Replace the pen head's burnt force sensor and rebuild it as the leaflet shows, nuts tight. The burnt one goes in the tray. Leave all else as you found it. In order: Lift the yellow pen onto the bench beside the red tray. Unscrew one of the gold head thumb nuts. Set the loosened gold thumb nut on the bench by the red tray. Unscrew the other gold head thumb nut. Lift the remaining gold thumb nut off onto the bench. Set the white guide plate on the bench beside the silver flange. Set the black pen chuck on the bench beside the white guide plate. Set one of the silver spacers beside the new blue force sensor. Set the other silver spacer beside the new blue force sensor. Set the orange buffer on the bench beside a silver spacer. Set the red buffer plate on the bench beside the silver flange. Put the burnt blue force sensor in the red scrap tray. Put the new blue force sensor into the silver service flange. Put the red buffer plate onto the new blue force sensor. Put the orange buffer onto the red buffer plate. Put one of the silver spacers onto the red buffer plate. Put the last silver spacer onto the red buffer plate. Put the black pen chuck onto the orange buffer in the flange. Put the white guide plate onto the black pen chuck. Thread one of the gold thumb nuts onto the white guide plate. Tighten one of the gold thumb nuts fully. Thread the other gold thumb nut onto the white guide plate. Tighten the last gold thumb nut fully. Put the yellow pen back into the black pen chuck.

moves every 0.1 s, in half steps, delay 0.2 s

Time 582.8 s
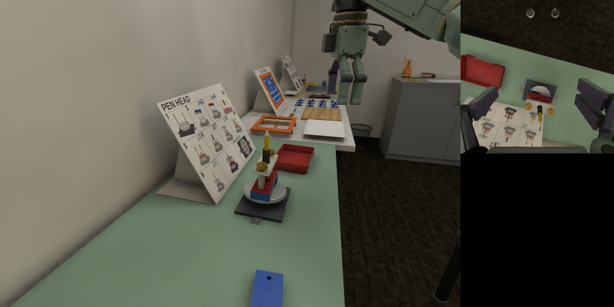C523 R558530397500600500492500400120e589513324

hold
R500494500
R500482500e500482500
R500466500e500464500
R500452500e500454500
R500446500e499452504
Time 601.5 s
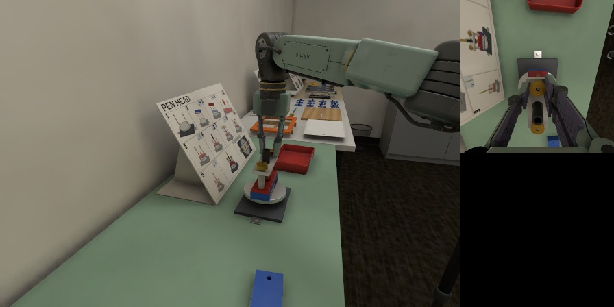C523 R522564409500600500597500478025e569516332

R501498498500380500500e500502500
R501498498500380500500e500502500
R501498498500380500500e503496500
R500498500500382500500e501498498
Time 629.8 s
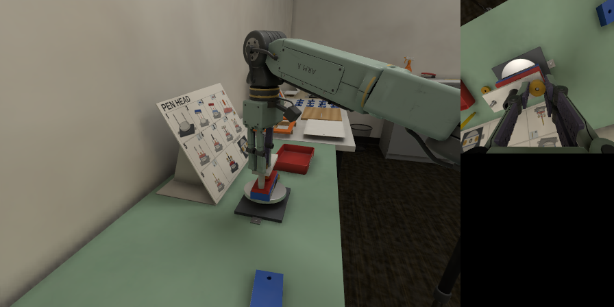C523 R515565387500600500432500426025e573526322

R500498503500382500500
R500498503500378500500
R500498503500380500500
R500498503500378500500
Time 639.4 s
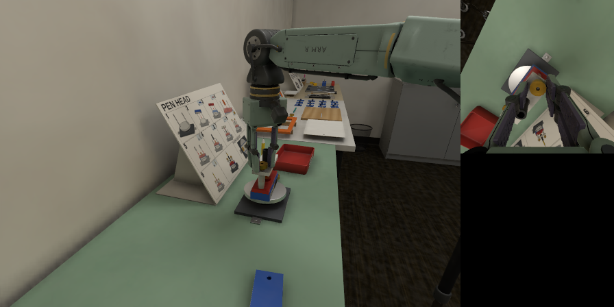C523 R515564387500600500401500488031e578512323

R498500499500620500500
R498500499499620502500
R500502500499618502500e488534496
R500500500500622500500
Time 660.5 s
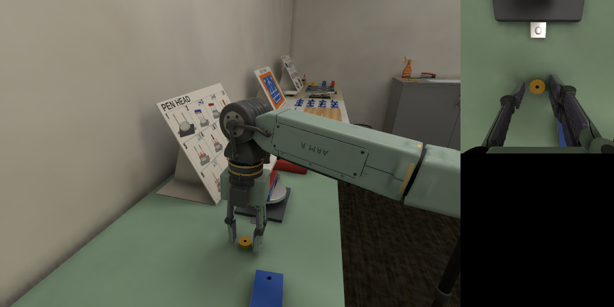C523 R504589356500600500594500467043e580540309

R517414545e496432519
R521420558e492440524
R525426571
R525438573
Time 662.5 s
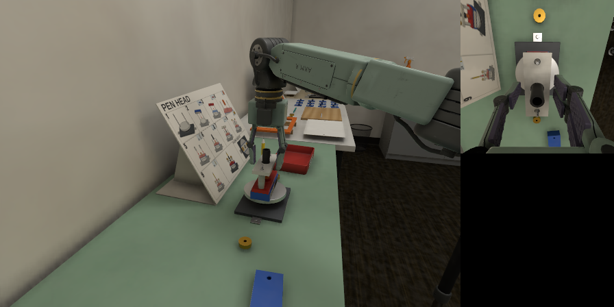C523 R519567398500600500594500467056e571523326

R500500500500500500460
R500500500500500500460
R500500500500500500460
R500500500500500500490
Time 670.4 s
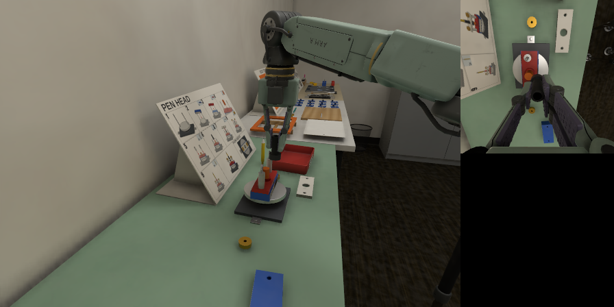C523 R527558395499600500594501467017e576518322

R559590481
R558590483
R542580487
R526566492
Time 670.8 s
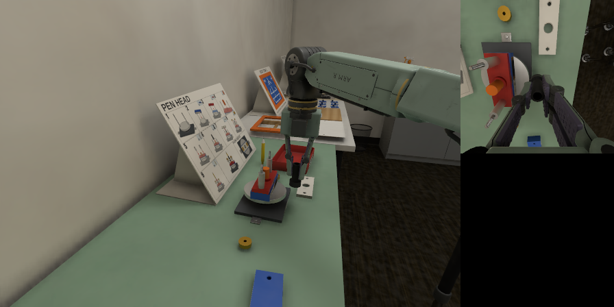C523 R540577392499600500595500467017e581527312

R514546498
R506526499
hold
hold
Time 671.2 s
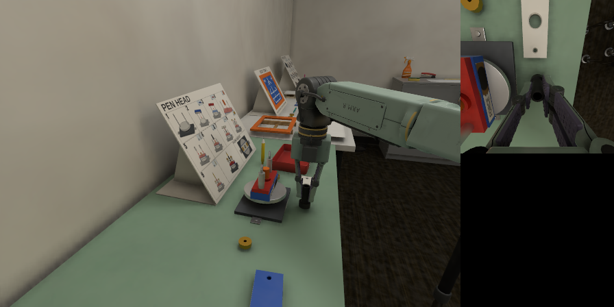C523 R544588391500600500595500467017e582532309

R500502500
hold
R500502500500500500518
hold
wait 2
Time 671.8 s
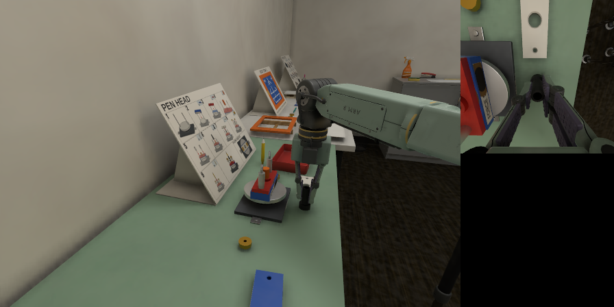C523 R544588391500600500595500467020e582532309

hold
hold
R500496500
R500482500
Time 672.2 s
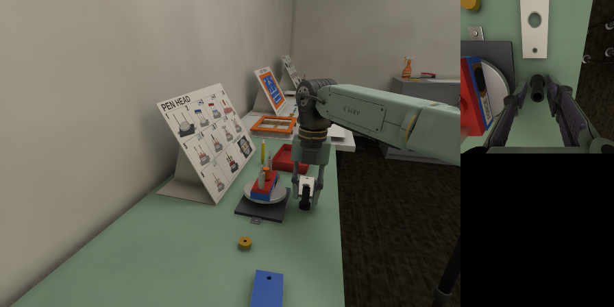C523 R544588391500600500595500467035e582532309

R498464499
R496436502
R491412508500500500496
R481400518
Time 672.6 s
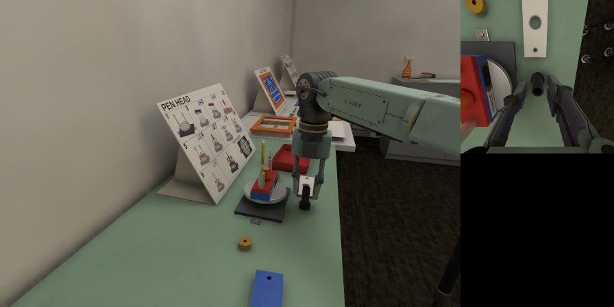C523 R543580391500600500595500467035e583528310

R471402526
R462402531
R458404536
R452412541
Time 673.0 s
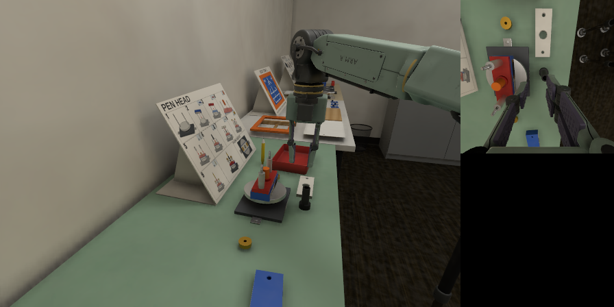C523 R537559396500600500595500467031e579518318

R448430546
R449478545
R454530538
R465576527
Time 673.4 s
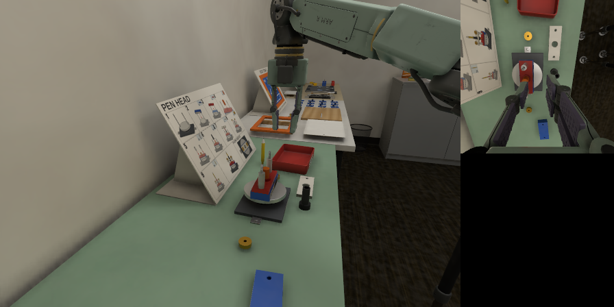C523 R527545405500600500594500467031e573511331

R481600516
R492602507
R496592502
R498564499
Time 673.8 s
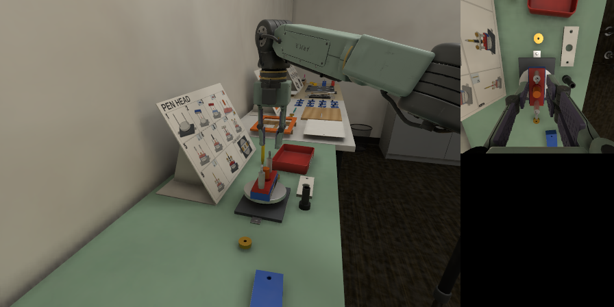C523 R522564409500600500595500467031e568519333

R500538500
R502516501
R500506500
hold
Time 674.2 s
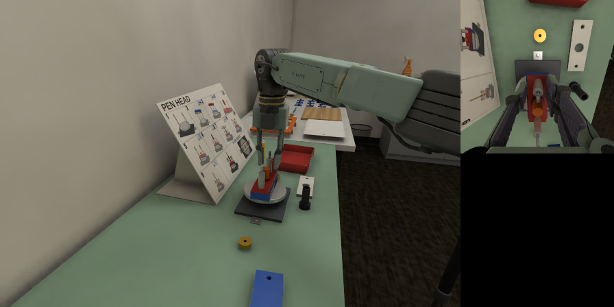C523 R522573409500600500594500467031e567524331

R500500500500500500469
hold
hold
hold
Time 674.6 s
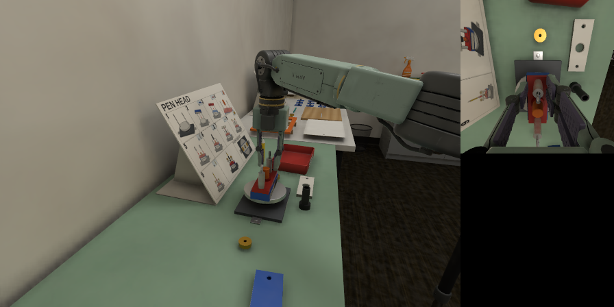C523 R522574409500600500595500467027e567524331

hold
hold
hold
hold
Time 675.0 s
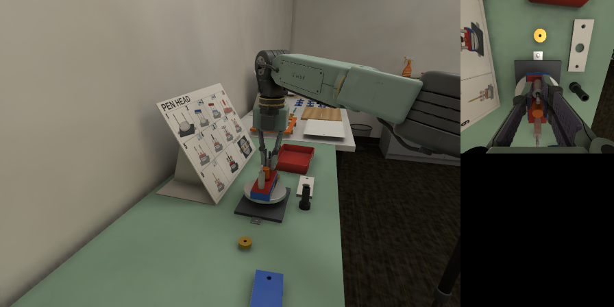C523 R522574409500600500595500467014e567524331

hold
hold
R500486500
R500466500
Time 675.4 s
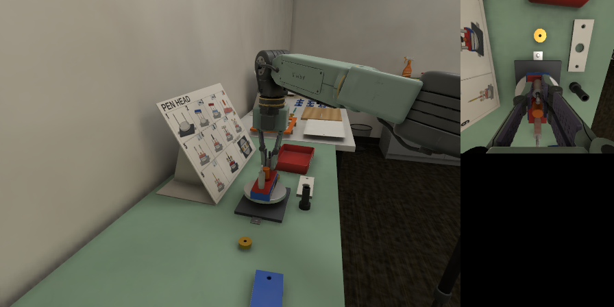C523 R522574409500600500594500467013e567524331

R500436500
R500412500
R500400497
R498396493
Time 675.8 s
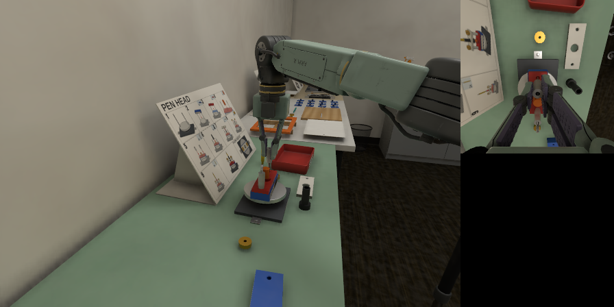C523 R522561409499600500595501467013e568518333

R492400481
R487412468
R479448445
R472488427
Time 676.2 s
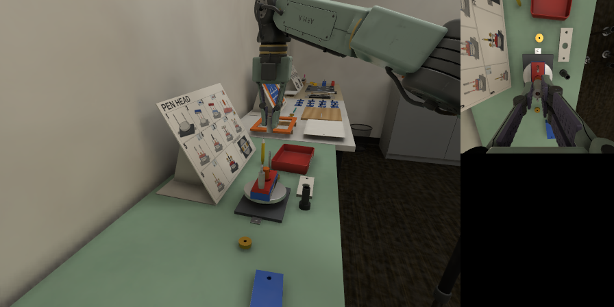C523 R520539405500600500594500467013e571508336

R466526418
R466552415
R470566423
R470572423
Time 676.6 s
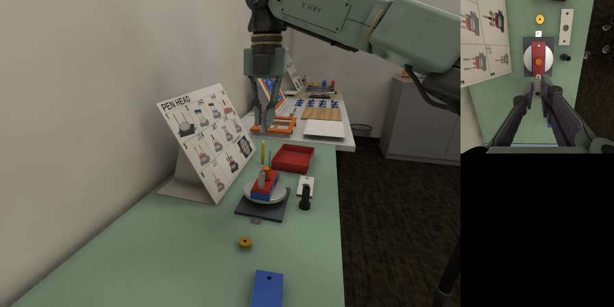C523 R514543388500600500594500467013e574512328

R470572426
R470572426
R472572427
R473572425
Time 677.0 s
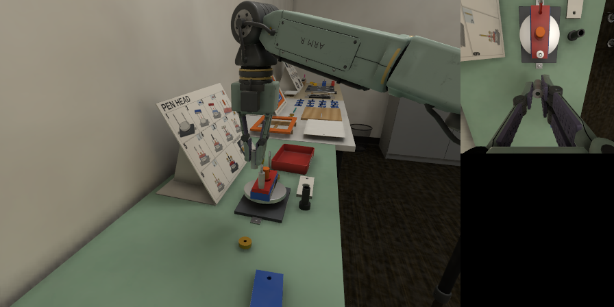C523 R508556374500600500594500467013e576519321

R472572427
R470572426
R469572427
R472570430
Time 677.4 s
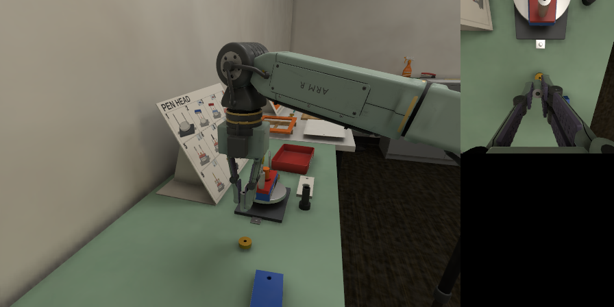C523 R501574356500600500594500467013e579530313

R479562445
R484552458
R491536478
R498520493
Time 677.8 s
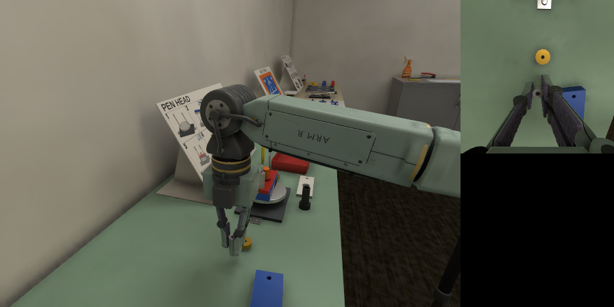C523 R497588343500600500594500467013e580537310

R500510500
hold
hold
R502500501500500500518
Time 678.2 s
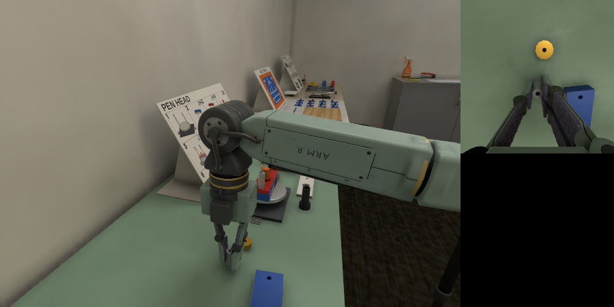C523 R496591342500600500595500467013e580538310

hold
R500500500
hold
hold
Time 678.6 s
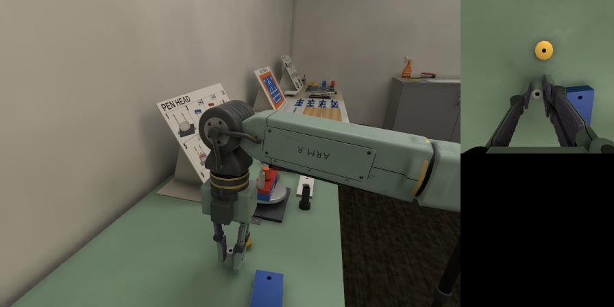C523 R496591342500600500595500467029e580538310

hold
R500492500
R500478500
R502454504
R503430510
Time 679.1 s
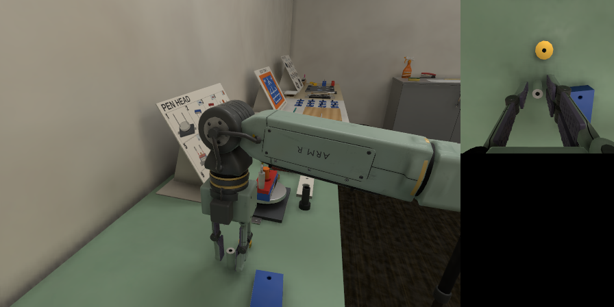C523 R496590342500600500595500467031e580537310

R509416524
R520422547
R528430566
R532436578
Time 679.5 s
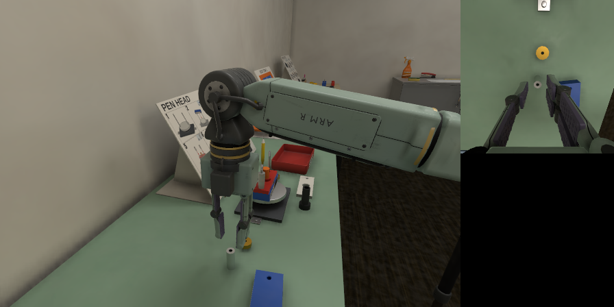C523 R498575346499600500595501467031e580529312

R532442578
R533444579
R533446579
R532450584
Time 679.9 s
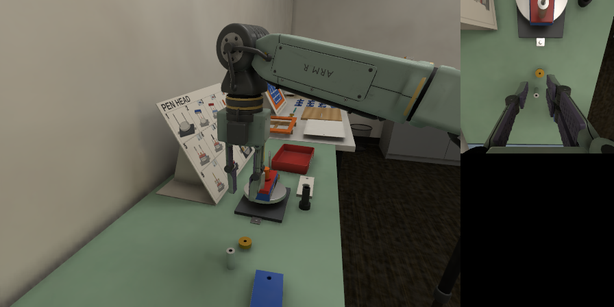C523 R504563361499600500594501467031e579523315

R532466578
R529490571
R523524559
R516560539
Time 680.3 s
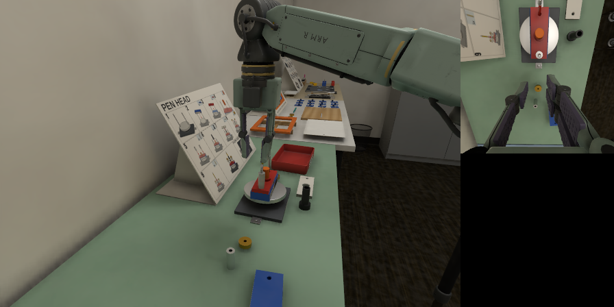C523 R512552380499600499595500467031e576517322

R509582522
R502582507
R500566503
R500542500
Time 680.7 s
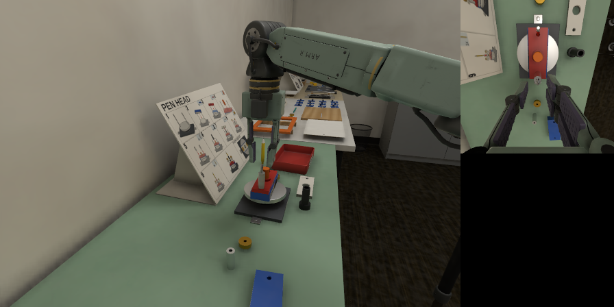C523 R515565388500600500595500467031e574523321

R501522498
R500508500
hold
hold
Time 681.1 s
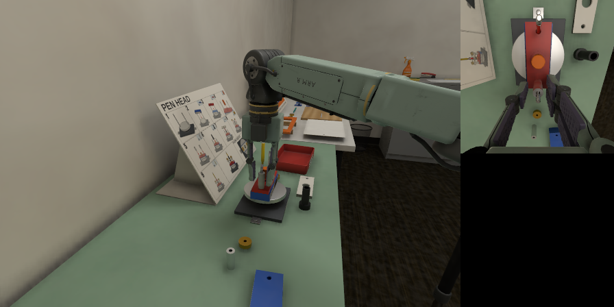C523 R515574388500600500594500467031e574526320

R500500500500500500469
hold
hold
hold
hold
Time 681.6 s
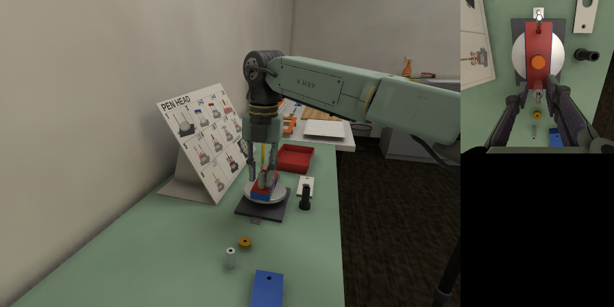C523 R515574388500600500595500467025e574526320

hold
hold
hold
hold
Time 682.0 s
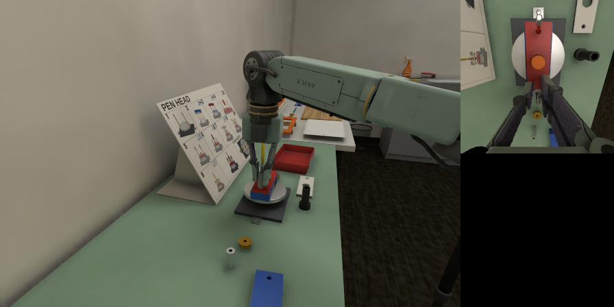C523 R515574388500600500595500467014e574526320

hold
R500486500
R500466500
R500438500
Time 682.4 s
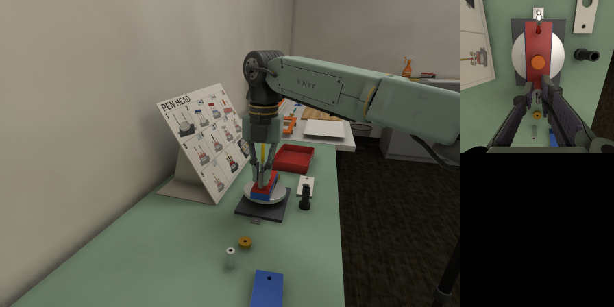C523 R515573388500600500595500467013e574526321

R500416500
R500404497
R502400491
R505418476
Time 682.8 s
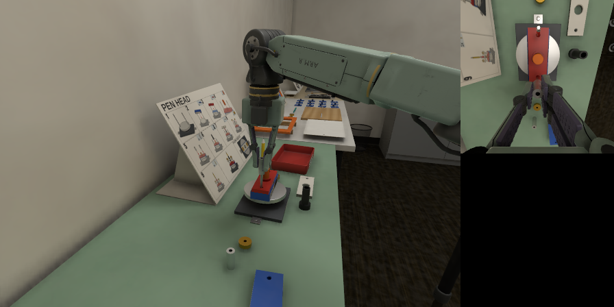C523 R515562388500600500595500467013e574520322

R507448460
R509494442
R511536428
R510564426
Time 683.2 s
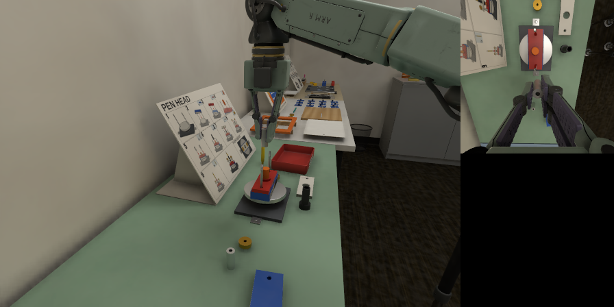C523 R516544381499600500594501467013e579513321

R510574430e538534446
R510578433e544522451
R512580430e547526450
R512580430
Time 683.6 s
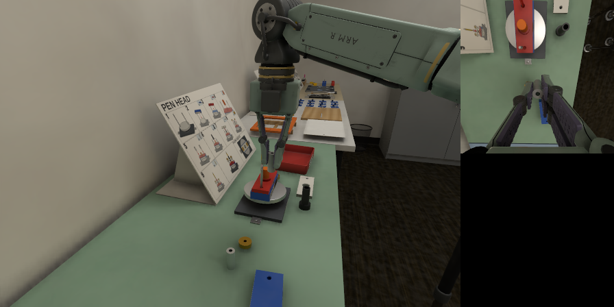C523 R518558366500600500594500467013e587520309

R512578434
R510580436
R509578437
R508570449
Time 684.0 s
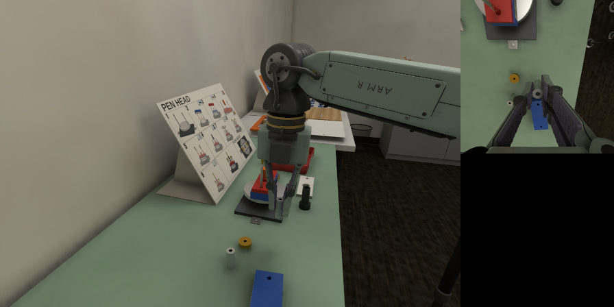C523 R521575351500600500594500467013e596529300

R505556469
R504536485
R500520493
R501508498
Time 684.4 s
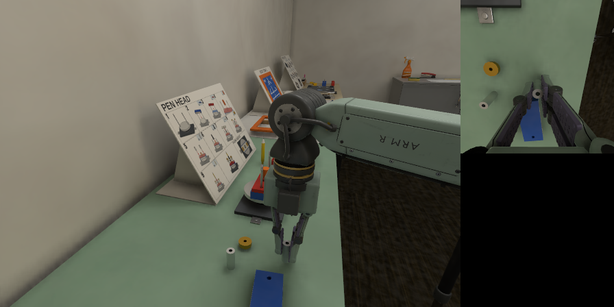C523 R522589342500600500595500467013e600535296

hold
R500500500
hold
R500500500500500500517
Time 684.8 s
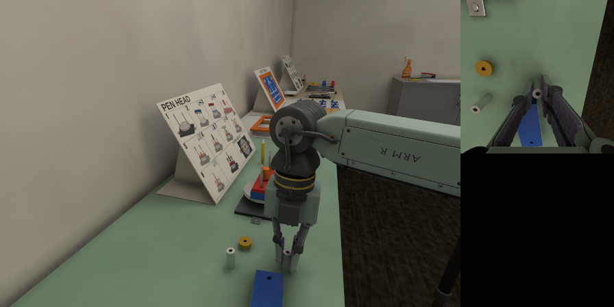C523 R522591341500600500595500467013e600536296

hold
hold
hold
hold
hold
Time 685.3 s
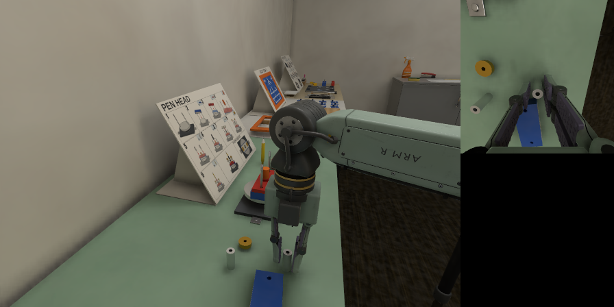C523 R522591341500600500595500467030e600536296

R500498500
R500484500
R499466502
R498438509
R499418522500500500505
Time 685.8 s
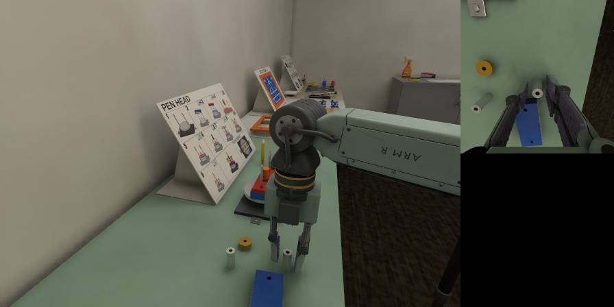C523 R522589341500600500595500467030e600534296

R497420548
R495428574
R494440585
R494444592
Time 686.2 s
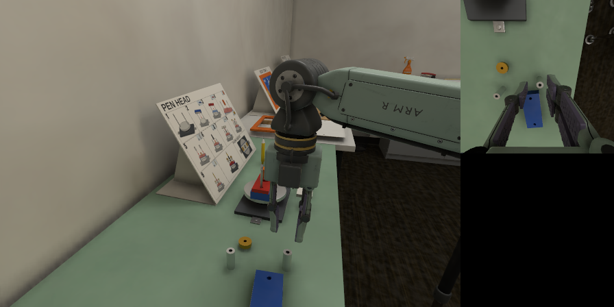C523 R522574347499600500595501467035e598527299

R494448595
R492450594
R494450592
R495456594
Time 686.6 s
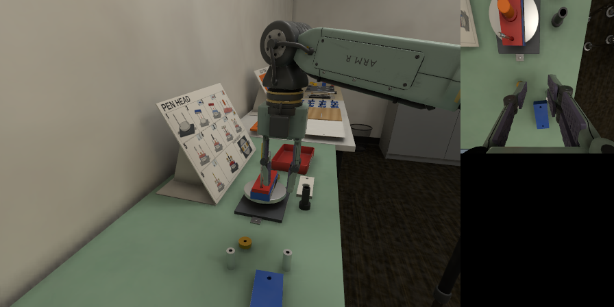C523 R520560369500600500595500467035e585517312

R495476594
R493502587
R495540571
R497572548
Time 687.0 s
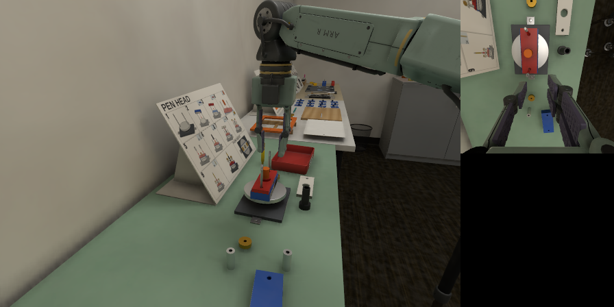C523 R519553389500600499595500467035e576513324

R498586526
R500582510
R499560502
R498536499
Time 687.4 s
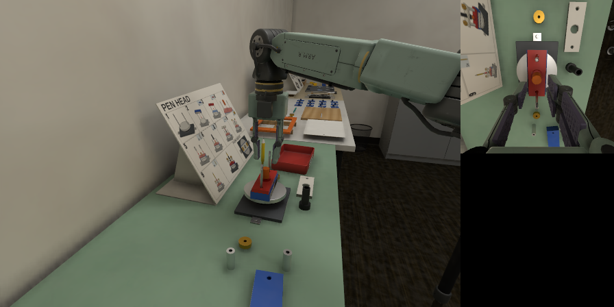C523 R518568398500600499595500467035e572520326

R500514500
R501504498
hold
R500500500500500500465
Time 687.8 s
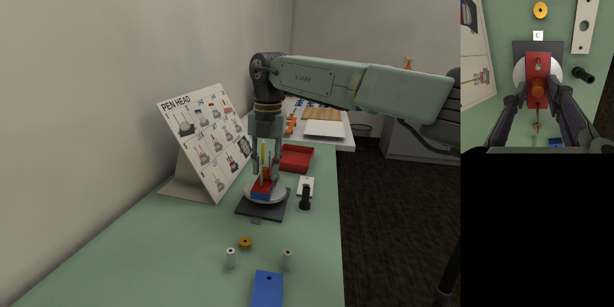C523 R518575398500600500595500467035e571522325

hold
hold
hold
hold
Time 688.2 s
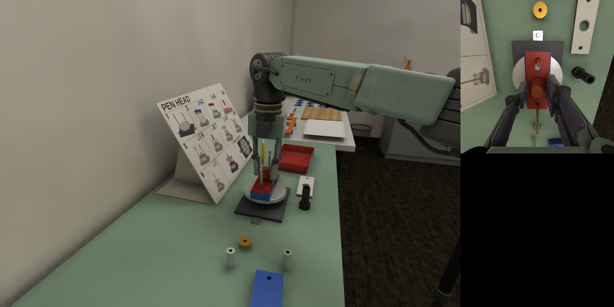C523 R518575398500600500595500467028e571522325

hold
hold
hold
hold
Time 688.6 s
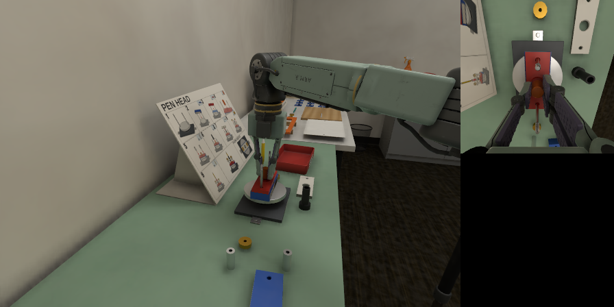C523 R518575398500600500595500467018e571522325

hold
R500484500
R498466499
R498436496
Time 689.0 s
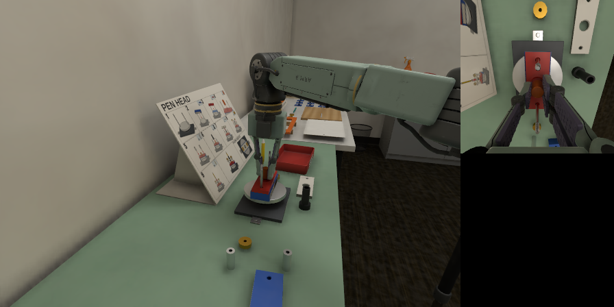C523 R518575398500600500595500467018e572522325

R494414491
R483408480
R471422466
R455456447
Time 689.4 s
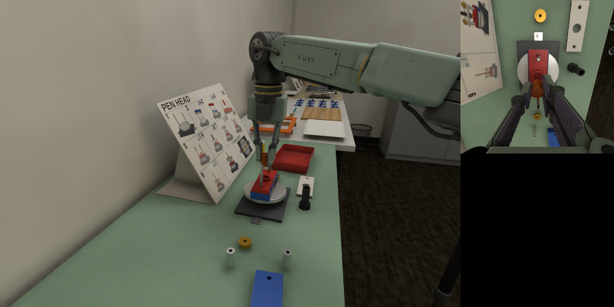C523 R517559397499600500594501467018e573515327

R446496432
R442532424
R442552427
R444562431
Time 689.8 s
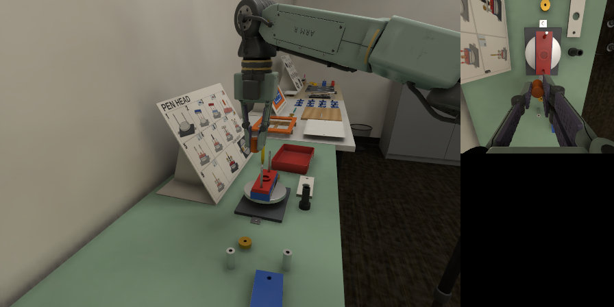C523 R507553384500600500594500467018e573515327

R447566433
R447570433
R448572436
R453582443
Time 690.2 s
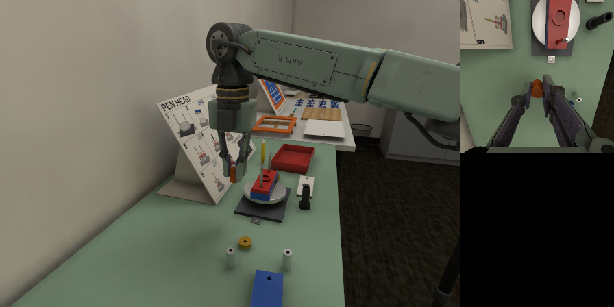C523 R497564371500600500595500467018e572521325

R462590454
R476580472
R486568485
R495546494
